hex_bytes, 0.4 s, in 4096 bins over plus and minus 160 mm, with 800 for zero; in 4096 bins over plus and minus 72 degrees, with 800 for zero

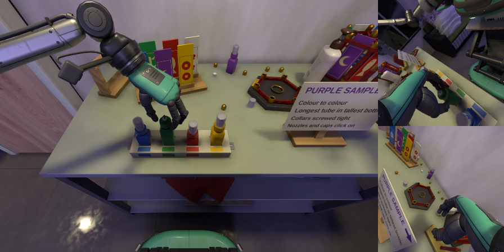R 526 171 369, -1 100 -1, -49 0 87, 38, tips 15 20 124, 23 73 125, 6 73 125, -10 40 66, -21 39 60. L -62 294 249, -1 100 1, -95 -1 32, 37, tips 15 -21 125, 24 -73 125, 6 -74 125, -10 -40 60, -22 -39 54. Base. Head 0 40. Camera 1221, 0 79 62, 100 0 0

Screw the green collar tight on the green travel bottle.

80080080080080080099F8008008008008008008008008008008008008008008008068027FB8027FD3419F98008008008008008008008008008018028117FE803811800800800800800
